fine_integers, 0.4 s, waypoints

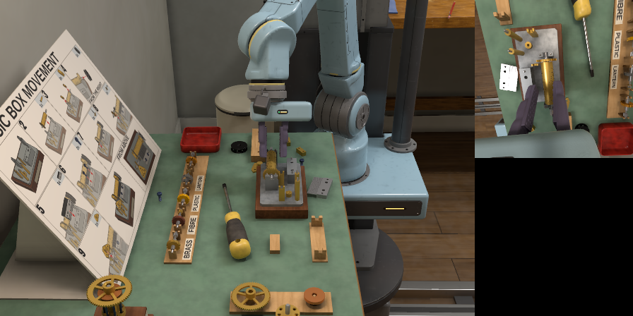R 501 -183 78, 41 -1 -91, 12 -99 7, 24. Base. Camera 1441 -172 641, -85 -6 -52, -5 100 -4
50134,-18312,7795,30230,2067,6544,2377,0,0,0

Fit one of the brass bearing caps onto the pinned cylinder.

47569,-16928,9295,26239,11378,4269,3077,2,-26,0
